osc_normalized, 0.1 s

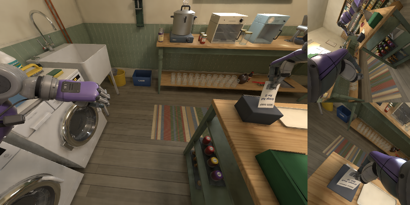R 527 -499 1042, -37 4 -93, 92 -10 -37, 0, tips 14 41 124, 17 50 125, 6 44 63, -10 43 56. L 431 185 1020, 40 -18 -90, -10 97 -24, 0, tips 15 -36 125, 16 -57 126, 6 -44 74, -10 -40 66. Base. Head 0 46. Camera 172 0 1299, 70 0 -72, 0 -100 0

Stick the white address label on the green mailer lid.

[-0.036, 0.006, 0.067, 0.000, 0.000, 0.000, 1.00, 0.000, 0.000, 0.000, 0.000, 0.000, 0.000, 0.000, 0.000, 0.000, 0.000, 0.000, 0.000, 0.000, 0.000, 0.000, 0.000, 0.000, 0.000, 1.00, 0.000, 0.000, 0.000, 0.000, 0.000, 0.000, 0.000, 0.000, 0.000, 0.000, 0.000, 0.000, 0.000, 0.000, 0.000, 0.000, 0.000]
